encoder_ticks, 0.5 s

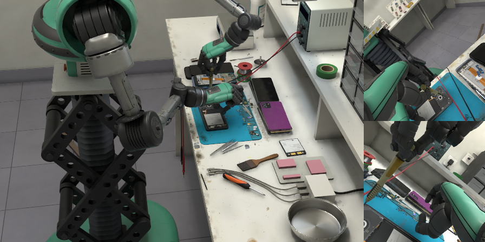R joints 18 20 -73 92 122 55 -87, 429 50 816, 61 12 -79, 77 16 62, 16, tips 17 25 106, 17 68 107, 6 44 74, -10 41 66, -21 39 60. L joints 74 31 -95 85 103 -104 -135, 364 141 899, -4 4 -100, 98 -19 -4, 6, tips 14 -36 124, 24 -55 125, 6 -59 125, -10 -43 57, -21 -41 52. Torso joints 345. Base. Camera 75 -1509 1888, 9 81 -58, 99 -12 -1
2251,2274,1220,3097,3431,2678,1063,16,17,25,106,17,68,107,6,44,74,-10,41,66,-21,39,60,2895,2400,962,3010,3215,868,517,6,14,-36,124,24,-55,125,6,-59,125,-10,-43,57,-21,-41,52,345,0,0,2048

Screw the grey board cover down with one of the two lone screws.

2251,2274,1220,3100,3432,2679,1060,16,17,25,107,17,68,108,6,44,74,-10,41,66,-21,39,60,2805,2625,1068,3128,3345,1183,976,0,15,-39,123,23,-52,124,6,-57,124,-10,-42,59,-21,-41,54,343,0,0,2048
